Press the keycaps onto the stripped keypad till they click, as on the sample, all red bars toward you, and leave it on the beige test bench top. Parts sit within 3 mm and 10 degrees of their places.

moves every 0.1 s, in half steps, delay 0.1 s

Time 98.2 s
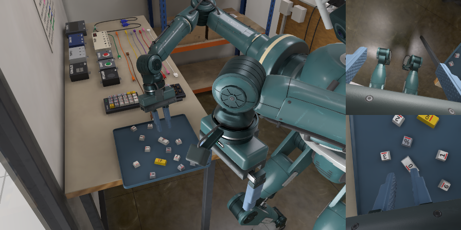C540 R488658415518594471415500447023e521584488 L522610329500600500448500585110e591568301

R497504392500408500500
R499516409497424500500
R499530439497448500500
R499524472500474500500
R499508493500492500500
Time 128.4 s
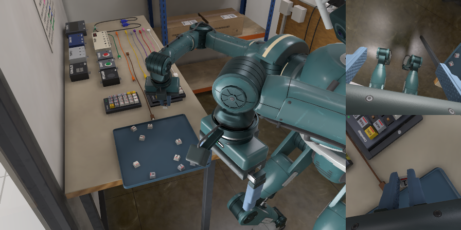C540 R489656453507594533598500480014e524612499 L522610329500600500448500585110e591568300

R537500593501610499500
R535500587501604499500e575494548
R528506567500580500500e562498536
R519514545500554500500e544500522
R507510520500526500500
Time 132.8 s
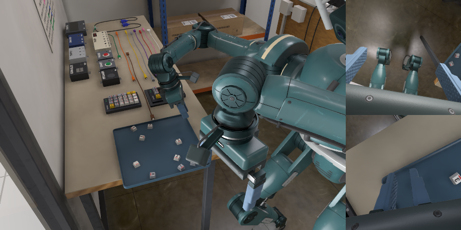C540 R507658432534594501502500400021e523613498 L522610329500600500448500585110e591568301

R516500381500522500500
R515502379499522499500
R515500379499524499500
R514508396499520501500
R508524425499514501500
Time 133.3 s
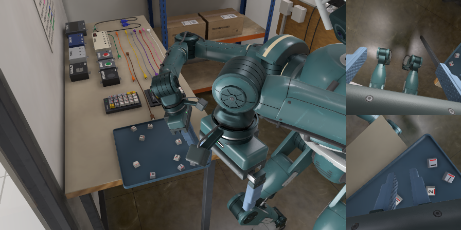C540 R511658399534594494481501402021e507613476 L522610329500600500448500585110e591568301

R504528456500510500500
R501516483
hold
hold
hold
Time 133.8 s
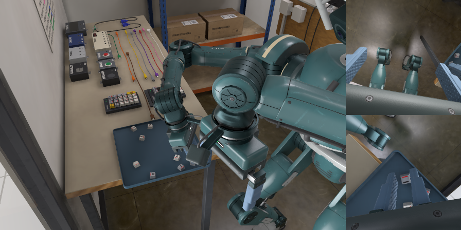C540 R513662388533594492473501404021e504615467 L522610329500600500448500585110e591568301

hold
R500510500
R500518500
R500520500500498500500
R500518500
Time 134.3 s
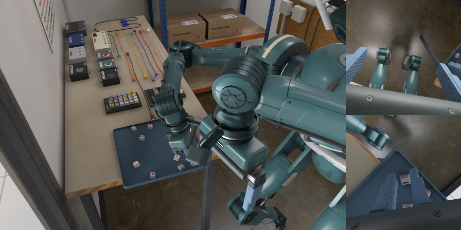C540 R513664388533594491474501404021e504616468 L522610329500600500448500585110e591568301

hold
hold
hold
R500500500500500500494
hold
hold
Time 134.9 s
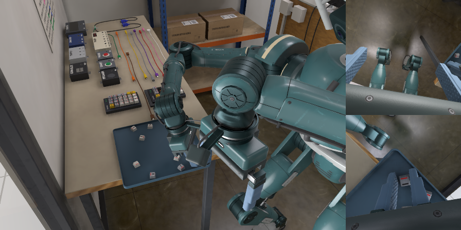C540 R513666388533594492474500403016e504617467 L522610329500600500448500585110e591568301

R500500500500500500495
hold
hold
R500492500
R500478500500500500495
R496466514500498500500
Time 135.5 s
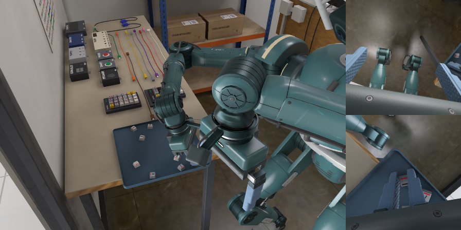C540 R513664388533594492474500403014e504616467 L522610329500600500448500585110e591568301

R490456536500494500500
R481460566500490500500
R472476595500484500500
R466490611500482500500e541486582
R464498616500480500500
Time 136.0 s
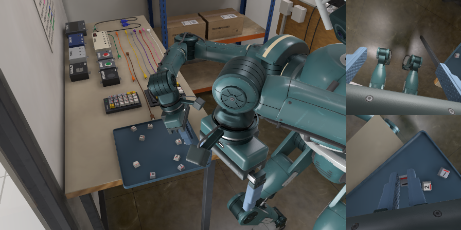C540 R508656405534594494483500401014e508613478 L522610329500600500448500585110e591568301

R464500616500480500500
R465502617500480500500
R465500617500480500500
R464500616501480501500
R464500616501480501500
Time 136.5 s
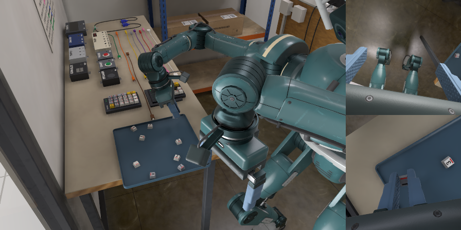C540 R498656436534594500501499400014e522612496 L522610329500600500448500585110e591568300

R464502616501482501500
R464502616503482500500
R463500614503480500500
R461500615500480500500
R463500617499480501500
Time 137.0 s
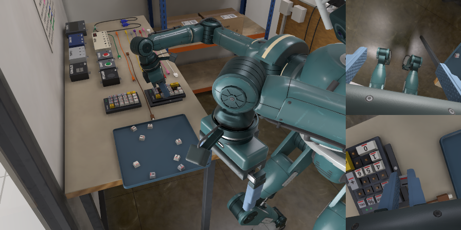C540 R488656468534594506519500402014e532611505 L522610329500600500448500585110e591568300

R469506600501482501500
R476512572501486501500
R484512542501492501500
R492508515
hold
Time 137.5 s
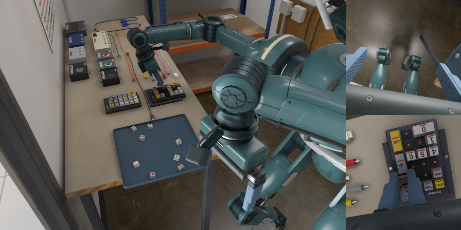C540 R482658488533594510530500405014e535610507 L522610329500600500448500585110e591568300

hold
R500500500
R500506500500500500492
R500516500
R500522500
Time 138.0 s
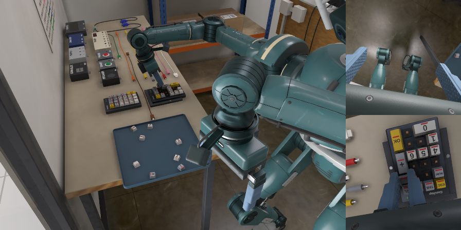C540 R482659488533594510530500405013e535610507 L522610329500600500448500585110e591568301

R499524499
R499524499
R499528499
R500532500
hold
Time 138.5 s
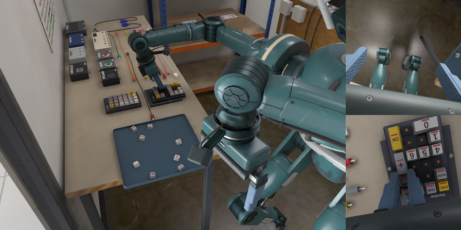C540 R482662488532594511530501405013e535610507 L523609329500600500448500585110e591568301

R500524500
R500510500
R500502500
hold
hold
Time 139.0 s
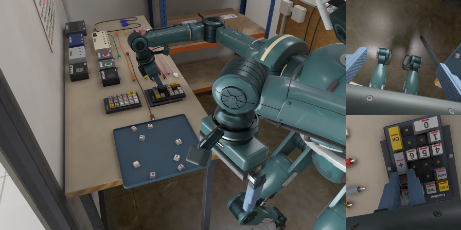C540 R482662488533594511530500405013e535611507 L522610329500600500447500585110e591569300

hold
hold
R499502499500498500510
R499500499
hold
hold
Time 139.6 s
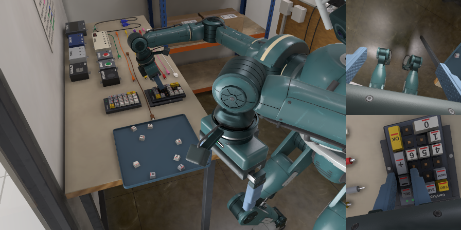C540 R482662488533594511531500405023e535610507 L522610329500600500448500585110e591568301

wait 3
R500498500
R500494500
R500484500
R501480489500512500500
R498484464500534500500
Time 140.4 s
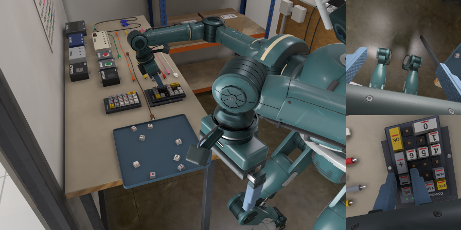C540 R482660488533594511530500405023e535610507 L522610329500600500448500585110e591568301

R494490436500560500500
R491494409499584499500
R487498393499598499500
R486500389500604497500
R485500387500604497500
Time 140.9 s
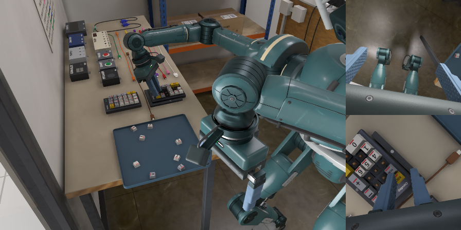C540 R480658466531594487462500407023e531611505 L522610329500600500448500585110e591568301

R483500389500606500500
R482500390500606500500
R482500393499606499500
R484508407499590499500
R487522434500566500500
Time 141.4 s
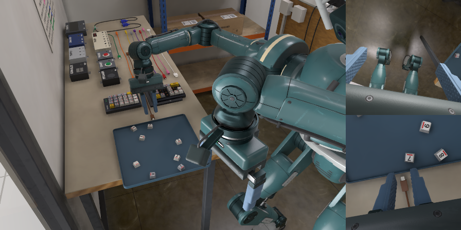C540 R475658437508594467402501478023e529612503 L522610329500600500448500585110e591568301

R491526463499540501500
R497516484
R500504497500504500500
hold
hold
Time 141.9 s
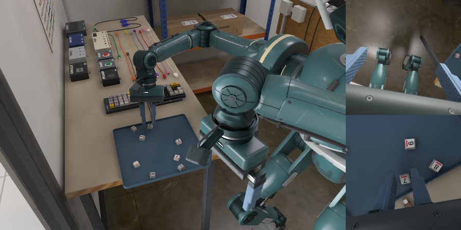C540 R474662429499594466400500503023e527613501 L522610329500600500448500585110e591568301

R501510501
R501520501
R501522501
R500516500
R500508500
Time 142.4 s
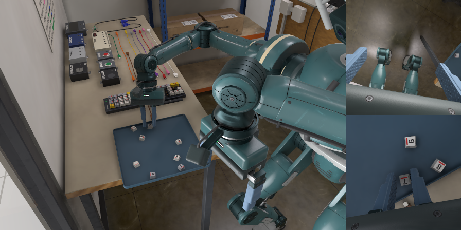C540 R474666430500594466400501503023e528613502 L522610329500600500448500585110e591568301

hold
hold
R500500500500500500494
hold
R500500500500500500494
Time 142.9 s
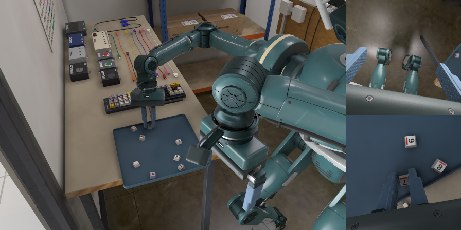C540 R474666430500594466400500503017e528613502 L522610329500600500448500585110e591568301

hold
R500500500500500500495
hold
R500498500500500500495
R500486500
R501470501500496500500
R508460517500478500500
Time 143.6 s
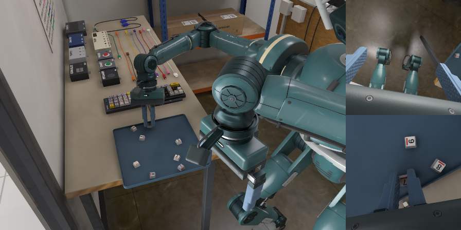C540 R474664430500594466400500502014e528613502 L522610329500600500448500585110e591568301

R516458536500456500500
R525468558500428500500
R531484574500406500500
R534494585499398501500
R535500587499396501500
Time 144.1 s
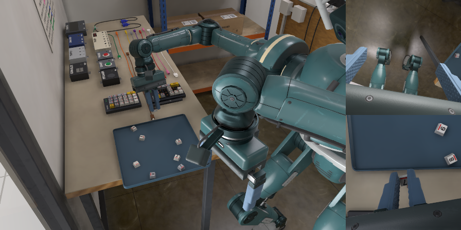C540 R480656444519594471416500446014e530611503 L522610329500600500448500585110e591568301

R533502588501394501500
R532502590501394501500
R529502589501396501500
R526502586501400501500
R520508568501420499500
